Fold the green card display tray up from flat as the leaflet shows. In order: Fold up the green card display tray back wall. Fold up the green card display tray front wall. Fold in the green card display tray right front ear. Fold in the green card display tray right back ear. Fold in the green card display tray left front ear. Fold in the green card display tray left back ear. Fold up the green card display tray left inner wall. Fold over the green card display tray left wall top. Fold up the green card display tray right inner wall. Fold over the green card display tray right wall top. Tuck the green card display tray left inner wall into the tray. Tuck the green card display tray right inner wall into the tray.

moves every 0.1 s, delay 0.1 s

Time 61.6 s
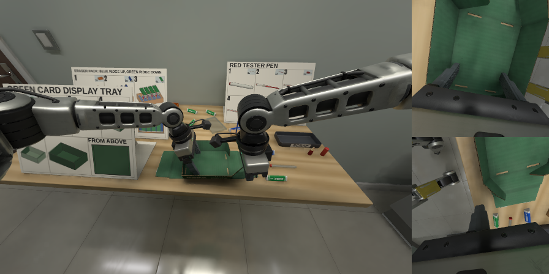C539 R536593308516599500499500600000e594515295 L496606333532595500500500400091e418536298 E500540

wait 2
R500501501
hold
R500504501
R500519502
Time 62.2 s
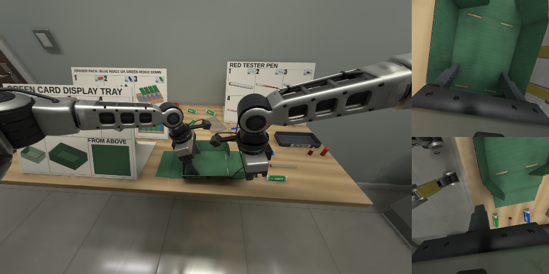C539 R536592309516599500499500600000e594515295 L496606333532595500500500400091e418536298 E500540

R500533504500500500540
R500526510500500500540
R500511516500500500529e496503503
R498503517500500502500
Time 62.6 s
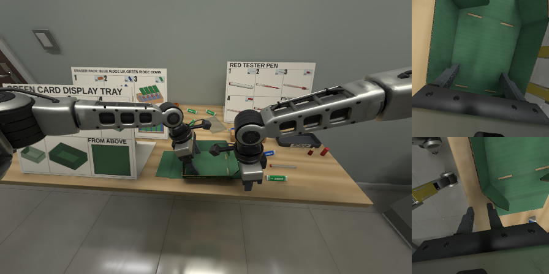C539 R536602310516599500499500600040e592520298 L496606333532595500500500400091e418536298 E500540

R495501516500500504500
R491501512500500504500
R487501507500500504500
R483501503500500505500
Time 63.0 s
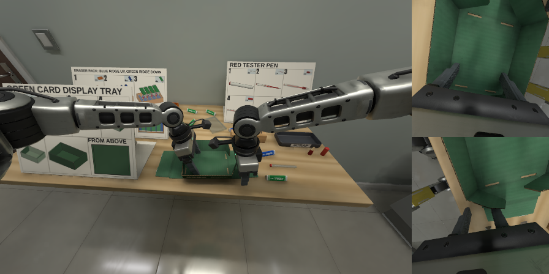C539 R533603317512599500499500600044e591521298 L496606333532595500500500400091e418536298 E500540

R480500501500500505500
R474500501500500506500
R472501501500500506500
R483501501500500504500
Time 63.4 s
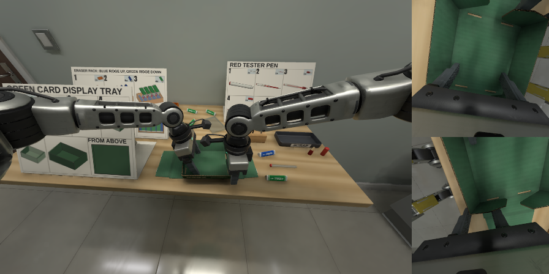C539 R524603317504600500499500600044e588523300 L496606333532595500500500400091e418536298 E500540

R494501502
hold
R500501501499500500466
hold
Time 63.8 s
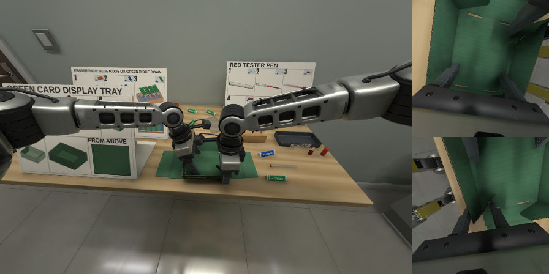C539 R520603317500600500499500600044e585524301 L496606333532595500500500400091e418536298 E500540

hold
R501501501500500500497
hold
R500501499499499500504
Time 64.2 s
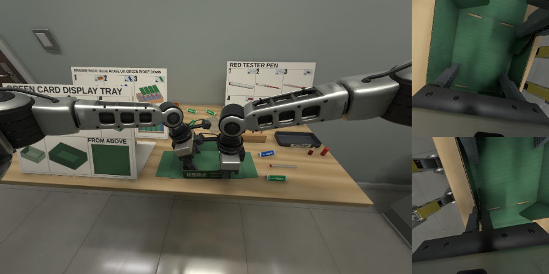C539 R520603317500600500500500600006e586524301 L496606333532595500500500400091e418536298 E500540

R500497499499499500512e500494499
R500479501
R500464503500500501540 L500509500
R496473512500500506540 L499494500
